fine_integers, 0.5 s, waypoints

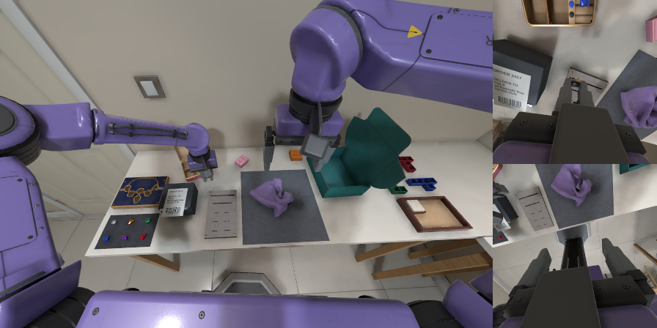R 348 -88 380, 0 0 -100, 0 -100 0, 94. L 493 164 108, -1 0 -100, 27 -96 0, 15. Base. Camera 127 2 645, 63 2 -78, 3 -100 0
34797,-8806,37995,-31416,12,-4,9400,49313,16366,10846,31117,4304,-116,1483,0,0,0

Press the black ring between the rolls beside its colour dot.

34770,-8810,38076,-31415,19,12,9400,59239,19418,8446,30663,7012,17,0,-20,0,0
